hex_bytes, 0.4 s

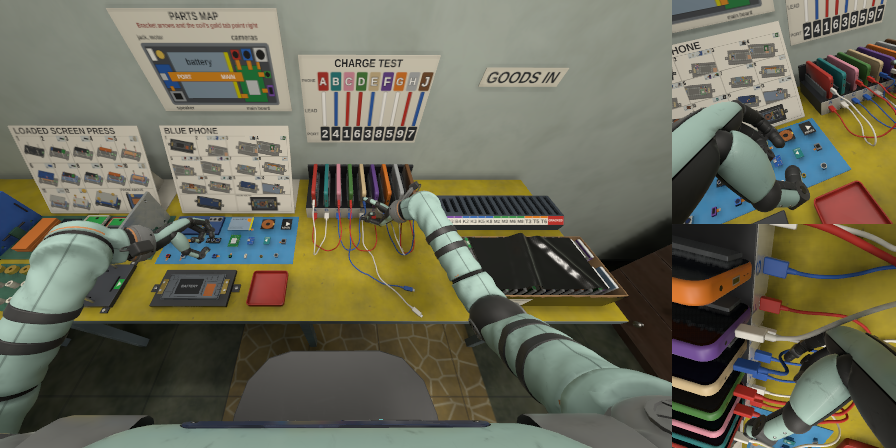R 93 544 485, -82 12 55, 5 99 -14, 48, tips 13 -2 104, 13 81 104, 5 37 62. L -280 429 277, 58 82 2, 4 -1 -100, 13, tips 14 -21 91, 14 -58 91, 5 -36 62. Base. Head 0 49. Camera 1442, 0 79 62, 100 0 0

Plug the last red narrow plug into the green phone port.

6A97A0712800800800652800800800800800800800800800800800800800800800D3D800800800800800800800800800800800800800800
